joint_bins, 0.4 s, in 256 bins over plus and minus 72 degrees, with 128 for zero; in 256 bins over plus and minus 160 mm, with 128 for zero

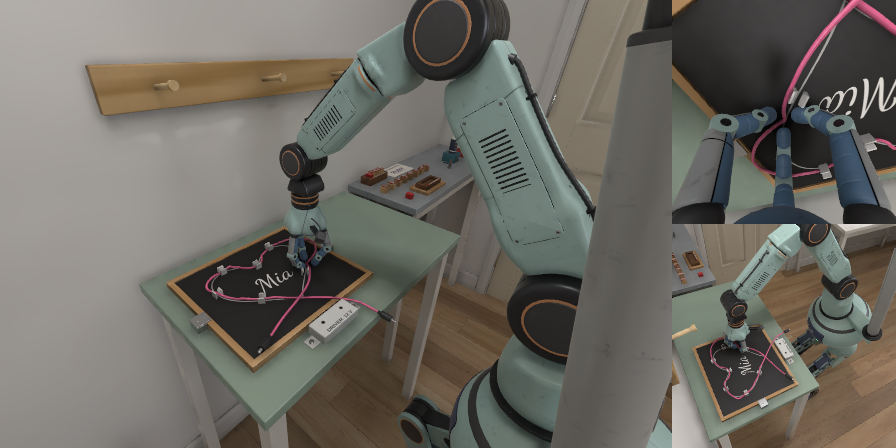R joints -2 18 106 -1 45 -33, 448 15 807, -1 0 -100, 81 59 -1, 21, tips 0 -19 146, 16 9 146, -16 9 146. Torso joints 129. Base. Camera -10 448 1271, 56 -66 -50, -75 -66 3

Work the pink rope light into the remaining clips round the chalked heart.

128 128 128 128 127 128 20 128 133 128 124 126 128 132 125 128 128 128 128 128
